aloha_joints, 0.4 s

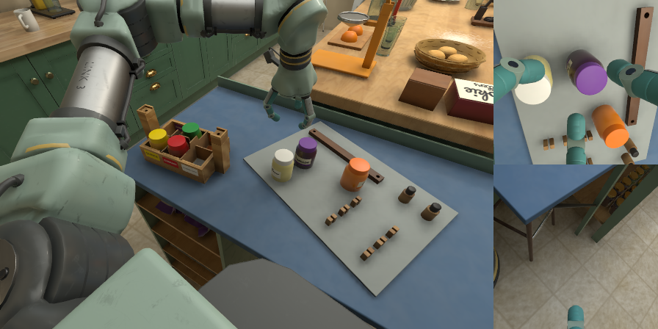R joints 131 26 100 126 24 129 54, 289 -436 198, 64 52 -56, 54 -83 -15, 142, tips 0 -82 147, 71 41 147, -71 41 147. L joints 112 46 -106 99 -116 97 31, 556 270 173, 23 3 -97, 96 16 23, 59, tips 0 37 146, 32 -19 146, -33 -19 147. Torso joints 286. Base. Head 38 46. Camera 88 49 522, 55 43 -72, 61 -79 0
[1.959, 0.801, -1.850, 1.724, -2.027, 1.693, 0.548, 0.42, 0.000, 0.037, 0.146, 0.032, -0.019, 0.146, -0.033, -0.019, 0.147, 2.292, 0.457, 1.737, 2.194, 0.425, 2.254, 0.941, 1.00, 0.000, -0.082, 0.147, 0.071, 0.041, 0.147, -0.071, 0.041, 0.147, 0.286, 0.000, 0.000, 0.000, 0.659, 0.803]

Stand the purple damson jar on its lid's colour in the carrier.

[1.824, 0.574, -1.870, 1.362, -1.876, 1.751, 0.363, 0.42, 0.000, 0.037, 0.146, 0.032, -0.019, 0.146, -0.033, -0.019, 0.147, 2.297, 0.459, 1.734, 2.196, 0.421, 2.252, 0.939, 1.00, 0.000, -0.082, 0.147, 0.071, 0.041, 0.147, -0.071, 0.041, 0.147, 0.285, 0.000, 0.000, 0.000, 0.658, 0.803]
